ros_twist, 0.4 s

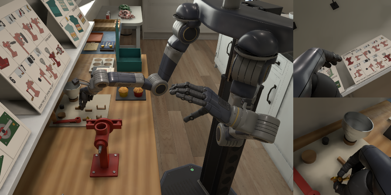R 581 -317 71, 33 6 -94, 8 -100 -3, 2, tips 15 34 124, 16 58 125, 7 44 66, -9 41 58, -21 40 53. L 343 233 382, 71 -58 -40, -34 21 -92, 96, tips 15 12 123, 21 -106 124, 4 -106 125, -13 -107 122, -28 -104 102. Base. Camera 670 742 781, -33 -78 -54, -93 37 2

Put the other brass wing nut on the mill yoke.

right_twist: {linear: {x: -0.118, y: 0.235, z: 0.067}, angular: {x: 0.45, y: -0.83, z: 0.53}}
right_gripper: {position: 0.000}
right_thumb: {thumb_x: 0.000, thumb_y: 0.000, thumb_z: 0.000}
right_index: {index_x: 0.000, index_y: 0.000, index_z: 0.000}
right_middle: {middle_x: 0.000, middle_y: 0.000, middle_z: -0.005}
right_ring: {ring_x: -0.002, ring_y: 0.002, ring_z: -0.003}
right_little: {little_x: -0.001, little_y: 0.001, little_z: -0.003}
left_twist: {linear: {x: 0.000, y: 0.000, z: 0.000}, angular: {x: 0.00, y: 0.00, z: 0.00}}
left_gripper: {position: 0.096}
left_thumb: {thumb_x: 0.000, thumb_y: 0.000, thumb_z: 0.000}
left_index: {index_x: 0.000, index_y: 0.000, index_z: 0.000}
left_middle: {middle_x: 0.000, middle_y: 0.000, middle_z: 0.000}
left_ring: {ring_x: 0.000, ring_y: 0.000, ring_z: 0.000}
left_little: {little_x: 0.000, little_y: 0.000, little_z: 0.000}
cmd_vel: {linear: {x: 0.000, y: 0.000}, angular: {z: 0.000}}
